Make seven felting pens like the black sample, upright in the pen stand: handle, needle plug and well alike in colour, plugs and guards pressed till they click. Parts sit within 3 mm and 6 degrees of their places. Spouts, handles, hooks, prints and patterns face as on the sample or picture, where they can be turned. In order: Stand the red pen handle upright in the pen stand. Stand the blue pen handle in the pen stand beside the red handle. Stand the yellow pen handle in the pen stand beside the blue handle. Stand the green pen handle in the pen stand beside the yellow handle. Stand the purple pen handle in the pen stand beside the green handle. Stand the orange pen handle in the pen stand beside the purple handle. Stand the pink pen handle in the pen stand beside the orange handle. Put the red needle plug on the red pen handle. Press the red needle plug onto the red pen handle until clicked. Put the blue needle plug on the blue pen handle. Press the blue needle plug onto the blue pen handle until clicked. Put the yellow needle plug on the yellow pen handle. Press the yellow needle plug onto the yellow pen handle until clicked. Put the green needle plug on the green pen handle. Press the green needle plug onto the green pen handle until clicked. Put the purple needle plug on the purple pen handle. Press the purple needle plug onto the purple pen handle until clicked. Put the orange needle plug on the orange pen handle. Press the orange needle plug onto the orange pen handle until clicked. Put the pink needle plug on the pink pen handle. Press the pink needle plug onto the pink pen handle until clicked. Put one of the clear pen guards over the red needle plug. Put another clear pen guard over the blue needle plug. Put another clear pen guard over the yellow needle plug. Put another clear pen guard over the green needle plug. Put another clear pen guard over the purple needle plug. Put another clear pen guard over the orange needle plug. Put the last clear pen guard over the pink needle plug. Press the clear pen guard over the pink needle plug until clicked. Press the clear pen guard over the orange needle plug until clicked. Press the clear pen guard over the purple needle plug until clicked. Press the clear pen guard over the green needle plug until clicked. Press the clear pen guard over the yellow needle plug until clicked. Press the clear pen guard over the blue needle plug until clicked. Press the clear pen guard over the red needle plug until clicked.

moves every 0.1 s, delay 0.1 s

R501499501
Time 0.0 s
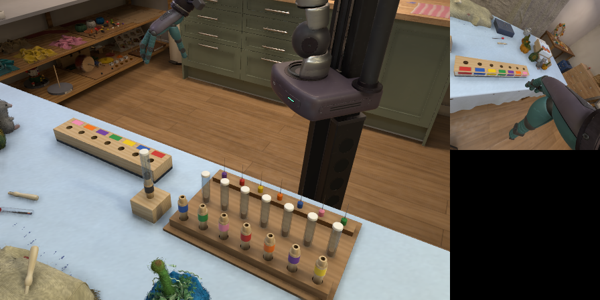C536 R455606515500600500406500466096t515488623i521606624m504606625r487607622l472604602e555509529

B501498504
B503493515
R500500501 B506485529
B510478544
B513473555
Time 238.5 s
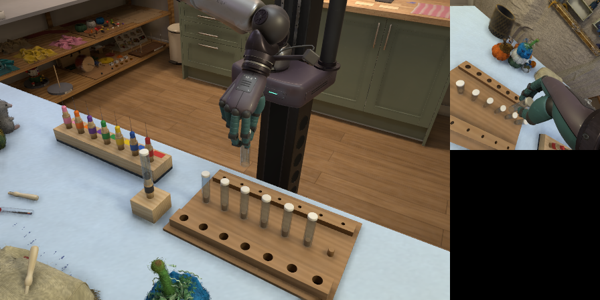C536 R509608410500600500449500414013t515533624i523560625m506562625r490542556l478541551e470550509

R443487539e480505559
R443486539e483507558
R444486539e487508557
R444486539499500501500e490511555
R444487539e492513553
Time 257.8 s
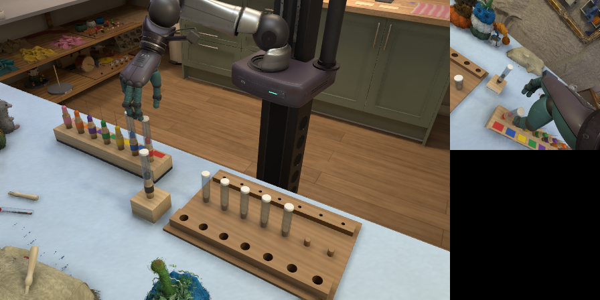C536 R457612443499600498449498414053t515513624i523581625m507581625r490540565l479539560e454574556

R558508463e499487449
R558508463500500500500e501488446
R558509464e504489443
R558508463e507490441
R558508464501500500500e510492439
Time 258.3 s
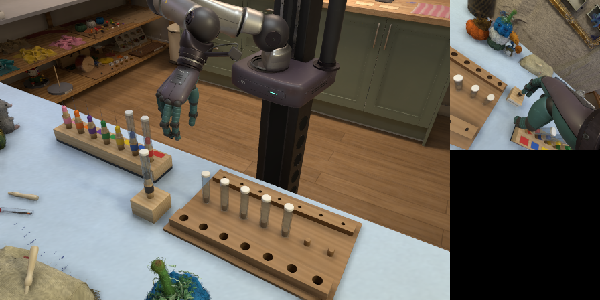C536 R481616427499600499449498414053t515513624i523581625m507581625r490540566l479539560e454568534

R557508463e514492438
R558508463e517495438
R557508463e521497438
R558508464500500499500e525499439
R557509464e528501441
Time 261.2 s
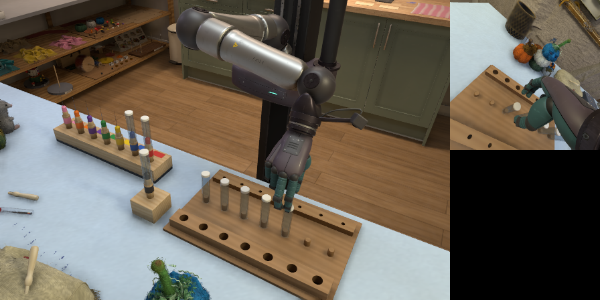C536 R535635392500600500449500414047t515516625i524577625m507577625r490540566l479539560e482573477

R501525502t500504500i500495500m500495500e499515496
R500525502t500504500i500495500m500495500e500516495
R500523502t500504500i500495500m500495500
R500517501t500504500i500495500m500495500
R500512501t500504500i500495500m500495500
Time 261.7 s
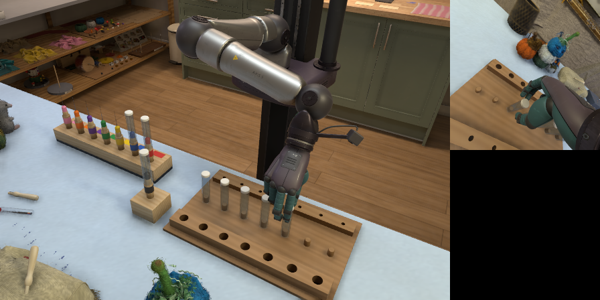C536 R535644392500600500449500414034t515521625i523570625m507570625r490540566l479539560e482578476

R500507501t500505500i500495500m500495500
Rt500505500i500495500m500495500
Rt500505500i500495500m500495500
Rt499505500i500495500m500495500
Rt499505500i500494500m500495500
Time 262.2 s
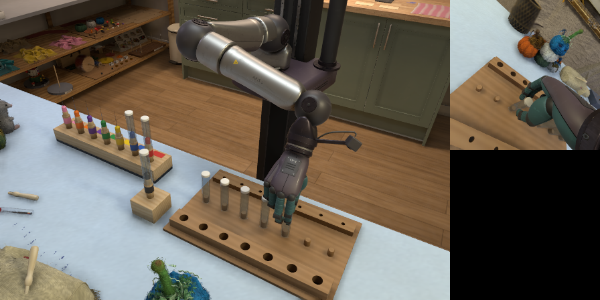C536 R535647392500600500449500414019t515528625i524562626m507562625r490540566l479539560e482579476

R500498502t500505500i500494500m500495500
R500495502t500501500i500498500m500498500
R500492502t501508497i499497498m499497498l500500499
R500486501t502516495i499494497m499495497r500500497l500500497
R500480501t502521493i498491496m499492496l501500497
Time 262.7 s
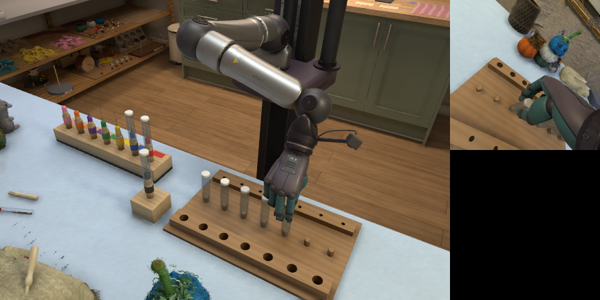C536 R535645392500600500449500414014t515531624i524559625m506560625r490540565l478539559e482578476

R499470502t502519494r500500497e500488504
R497461503i498490497r500500497l501501498e499484506
R491450507l501500498e495479512
R484443511r500500497l500500498e491474519
R474443519t501518494r500500497l500500498e484473528
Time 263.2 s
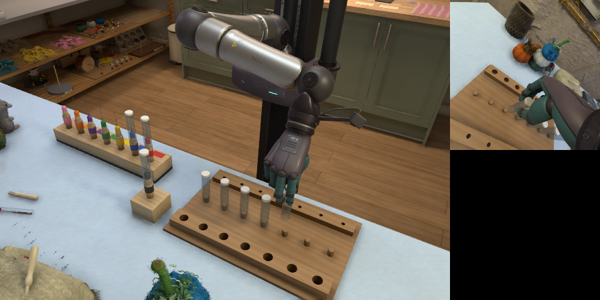C536 R533628393500600500449500414012t515532624i524559626m506559625r490540560l479540555e480570480

R465449525e477477536
R455461531r500501498l500501498e471482544
R448472535e467489550
R444481538e467494554
R443485539r500501498l500501498e468498556
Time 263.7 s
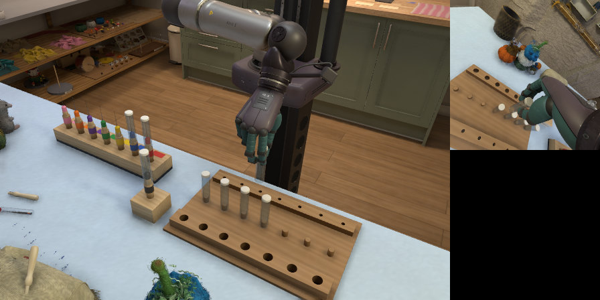C536 R517613403500600500449500414012t514532624i524559626m506560625r490541558l479541553e472563493

R443487540e471501558
R443487540e474503559
R443488540r499502499e478505560
R443487539e482506559
R443487539e485508559
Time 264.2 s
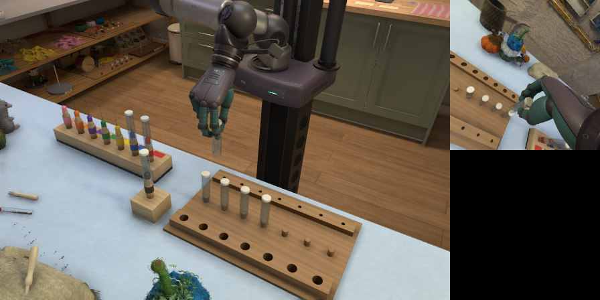C536 R494608419500600500449500414012t514532624i524559626m506560625r490543556l478542551e459563518

R442487539500500501500e488510557
R442488539e491511556
R443488539e494513553
R443487539e497513551
R443488539499500500500e499514548
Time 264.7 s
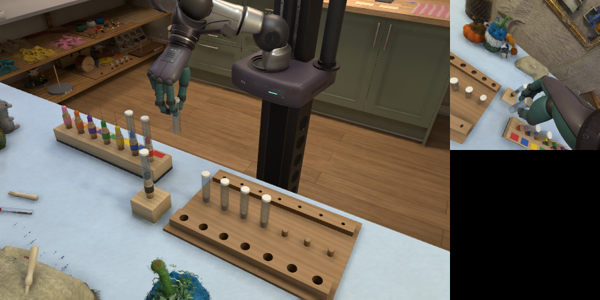C536 R467603436499600499449499414012t514532624i524559626m506560625r490543556l478542551e454569545

R443488539e501514544
R443488539e502515540
R443489539e503515535
R443490538e504513531
R445493537e504513527
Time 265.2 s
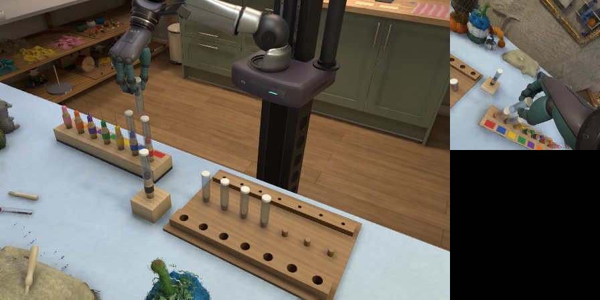C536 R443598452500600498449499414012t514532624i524559626m506560625r490543556l478542551e455575562

R449496535e504513524
R459502529e503513519
R470507521500500501500e502512514
R484511512e501510509
R493512505e500509505
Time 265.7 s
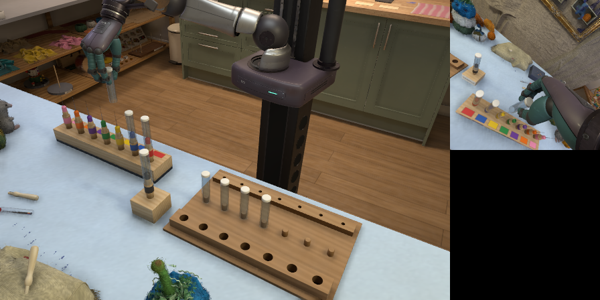C536 R426599463500600498449498414012t514532624i524559626m506560625r490543556l478542551e456580570

R499510502
R501508501
hold
hold
hold
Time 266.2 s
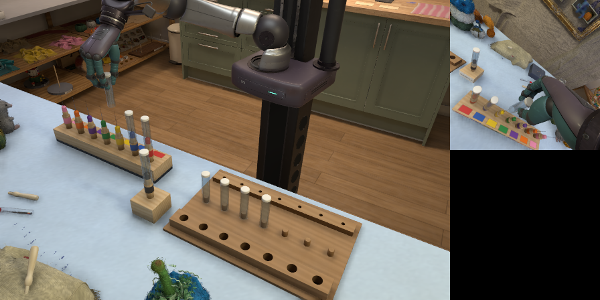C536 R426603463499600498449498414012t514532624i524559626m506560625r490543556l478542551e456582570

R501500500
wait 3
Ri498489496
hold
R503499500
hold
hold
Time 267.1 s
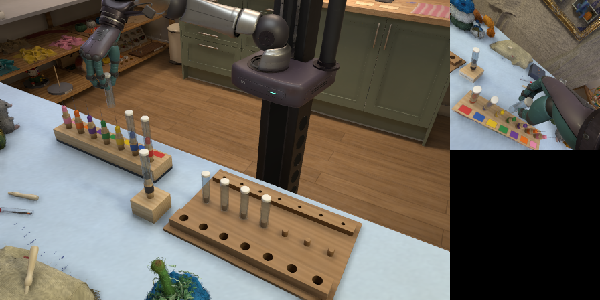C536 R426603463499600498449498414012t514532624i524559625m506560625r490543556l478542551e456581570

R502499500
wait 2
R503505500
R505512500
R505521500
R503526500e499516504
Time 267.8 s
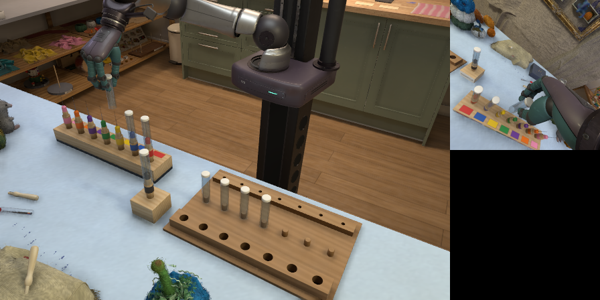C536 R426604463499600499449498414012t514532624i524559625m506560625r490543556l478542551e456582571

R501529500
R501529500
R501525500
R502522500
R502518500e500513503
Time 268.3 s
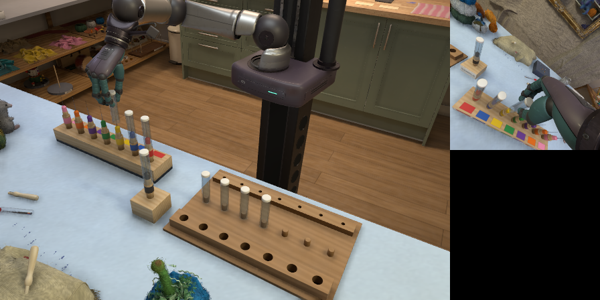C536 R427617463499600499449498414012t514532624i524559625m506560625r490543556l478542551e456588573

R502516501
R501514501
R501512501
R501511500
R501510500
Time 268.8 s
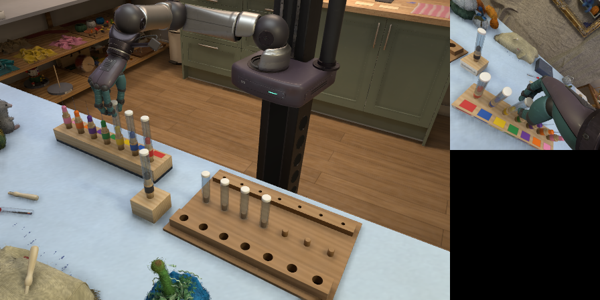C536 R427623463499600499449498414012t514532624i524559625m506560625r490543556l478542551e456592573

R501507500
hold
hold
hold
Rt502513496i498492497m500494498
R501498501t501504499i499497499m500498499
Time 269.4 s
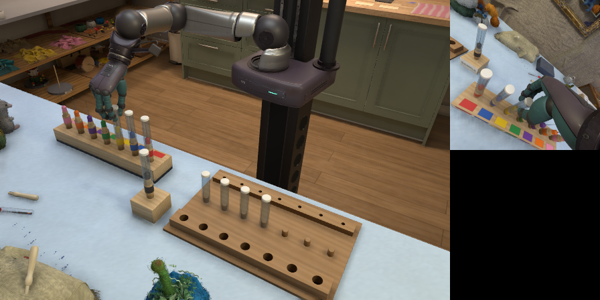C536 R427626463499600498449498414012t514532624i524559625m506560625r490543556l478542551e456593574

Rt500499500i500501500m500501500
Rt500497500i500503500m500503500
R502498500t500496500i500505500m500505500
R502497500t500484500i501519500m500518500r500498504l500499504
R503491499t501484500i500520500m500519500l500499503
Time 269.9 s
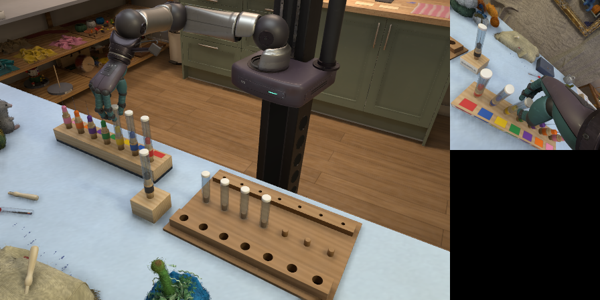C536 R427625463499600498449498414019t514528624i523562626m506563625r490543556l478542551e456593574

R504483498i500514500m500514500r500498507l501498506e499493497
R512473493r500500504l500499503e498486493
R523467486r500500502l500500503e496482486
R537468477500500499500r500500502l500500502e495477480
R549475469r500500502e494476473
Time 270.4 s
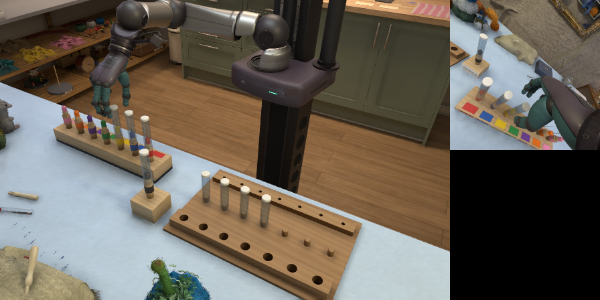C536 R431617460499600498449498414053t515512624i524581626m506581625r490541562l478540557e455587570

R556486464r500500502e494477469
R560494461r500500502l501500501e493481463
R561501461e494483458
R561505461l501500501e495485454
R561508461r500499501e496487451
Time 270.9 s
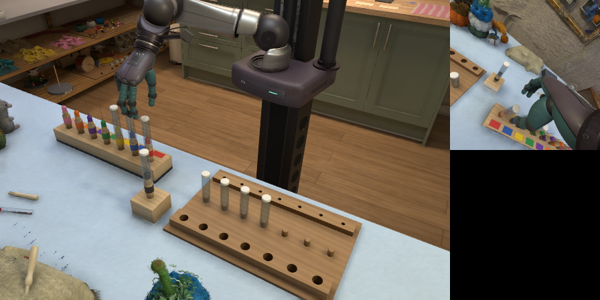C536 R454612445500600499449499414054t515512624i524581626m506581625r490541565l479539559e452579555

R561509461500500500500e498488447
R561509461e501488443
R561510462e505489439
R561510462e508490438
R560511462500500500500e512492436
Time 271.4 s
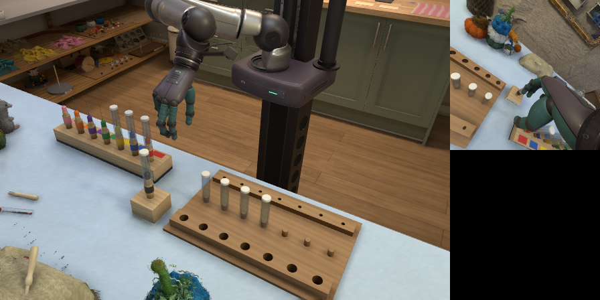C536 R479616428500600499449499414054t515512624i524581626m506581625r490540566l479539560e453574531

R560510462e516494435
R560511462e520497434
R560511462501500500500e524497435
R559512462e528500436
R558514463e530504439
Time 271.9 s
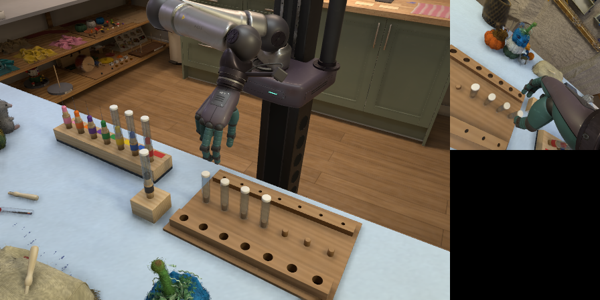C536 R503621412500600500449500414054t515512624i524581626m506581625r490540566l479539560e461572505

R555516465e532505444
R545518472e528507455
R533520480e521510467
R519518489
R509516496
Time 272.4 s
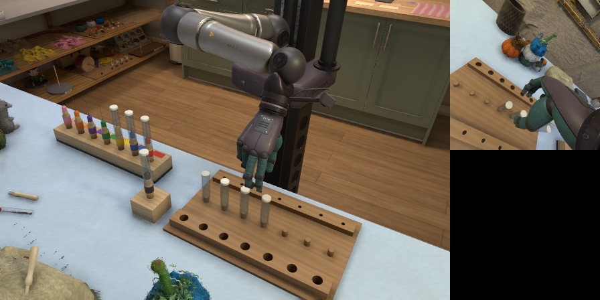C536 R523629400500600501449500414054t515512624i524581626m506581625r490540566l479539560e472575487

R503512500
R501509501
hold
hold
hold
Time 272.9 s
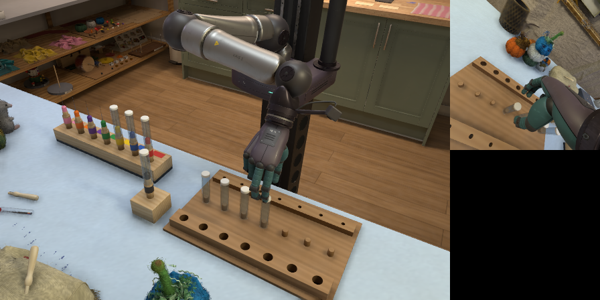C536 R524633399500600500449500414054t515512624i524581626m506581625r490540566l479539560e472576486

R499499502
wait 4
R499499502
R498499502
hold
R499499502
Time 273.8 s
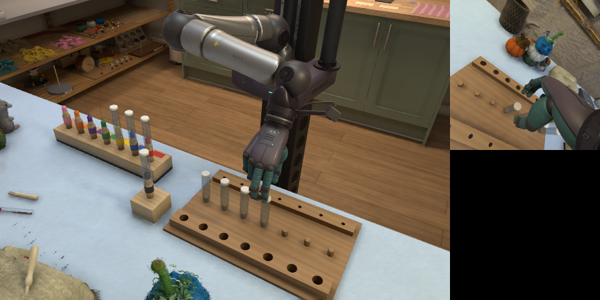C536 R524633399500600500449500414054t515512624i524581626m506581625r490540566l479539560e472576486

hold
hold
R500505501t500505500i500495499m501495500
R500512501
R500520501t500505500i500495500m500495500
R500524501t500504500i500496500m500495500e499514497
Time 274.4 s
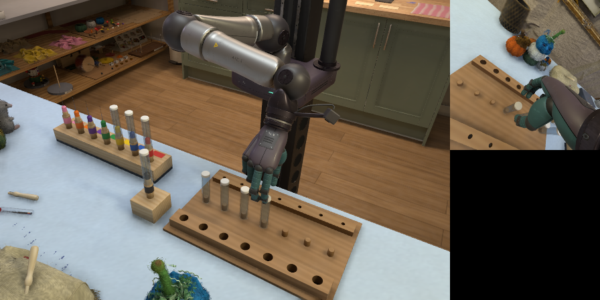C536 R524637399500600500449500414044t515517624i524576625m507576625r490540566l479539560e472577486

R500525501t500504500i500496500m500495500e499515497
R500523501t500504500i500495500m500495500e499515497
R500517501t500504500i500496500m500495500
R500512501t500504500i500496500m500495500
R500507501t500504500i500496500m500495500
